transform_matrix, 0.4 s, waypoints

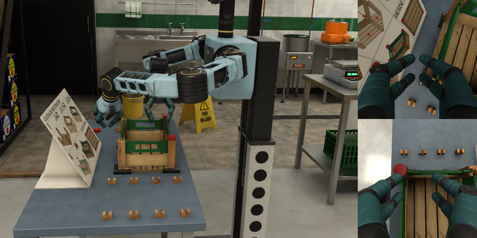R 323 125 200, 0 53 -85, 100 0 0, 45, tips 19 -30 131, 19 31 131, -19 33 131, -19 -33 131. L 529 152 200, 17 -52 -84, -95 -32 1, 6, tips 19 11 131, 19 -11 131, -19 -11 131, -19 11 131. Base. Camera 415 1590 665, -11 -95 -30, -99 11 2
right matrix: 0.002 1.000 -0.003 0.323 0.848 0.000 0.530 0.125 0.530 -0.004 -0.848 0.200; gripper: 0.045; thumb: 0.019 -0.030 0.131; index: 0.019 0.031 0.131; middle: -0.019 0.033 0.131; ring: -0.019 -0.033 0.131
left matrix: 0.276 -0.946 0.170 0.529 -0.789 -0.324 -0.522 0.152 0.549 0.010 -0.836 0.200; gripper: 0.006; thumb: 0.019 0.011 0.131; index: 0.019 -0.011 0.131; middle: -0.019 -0.011 0.131; ring: -0.019 0.011 0.131
base: 0.000 0.000 0.000

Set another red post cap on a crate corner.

right matrix: 0.095 0.994 0.057 0.417 0.841 -0.111 0.530 -0.008 0.533 -0.003 -0.846 0.209; index: 0.019 0.030 0.131; middle: -0.019 0.030 0.131; ring: -0.019 -0.031 0.131
left matrix: 0.277 -0.944 0.181 0.540 -0.787 -0.330 -0.522 0.151 0.552 0.002 -0.834 0.200
